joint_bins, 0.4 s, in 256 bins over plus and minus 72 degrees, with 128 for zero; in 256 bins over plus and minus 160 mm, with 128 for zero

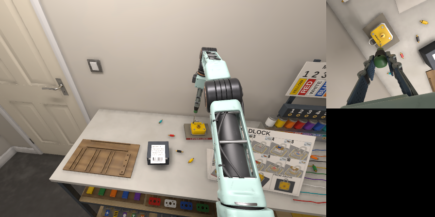R joints -6 62 -13 36 13 81 101, 725 32 250, 4 2 -100, -97 22 -3, 31. Torso joints 446. Base. Camera 4 146 773, 77 10 -63, 13 -99 0

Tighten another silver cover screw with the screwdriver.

127 127 125 128 130 129 151 0 128 128 128 128
